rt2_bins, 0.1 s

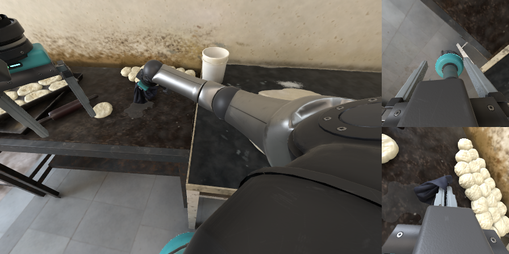R 670 -244 854, 76 -2 -65, 29 -89 35, 4. L 401 18 1027, 0 0 -100, 0 -100 0, 80. Camera 71 -48 1258, 51 -41 -76, -62 -78 0

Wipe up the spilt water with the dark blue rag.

0 133 127 117 147 127 112 255 128 128 128 128 128 128 0
